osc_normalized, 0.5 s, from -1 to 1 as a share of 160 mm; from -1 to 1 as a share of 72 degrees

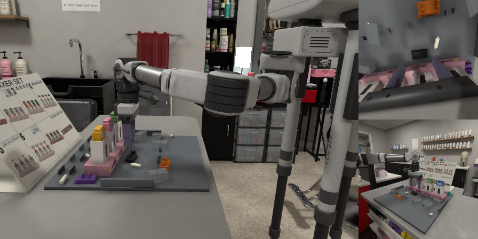R 720 20 82, 0 -1 -100, 4 100 -1, 68. Base. Camera 589 871 379, -3 -96 -26, -100 3 2

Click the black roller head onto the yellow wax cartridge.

[-0.024, 0.029, -0.090, 0.001, -0.006, -0.060, -0.24, 0.000, 0.000, 0.000]
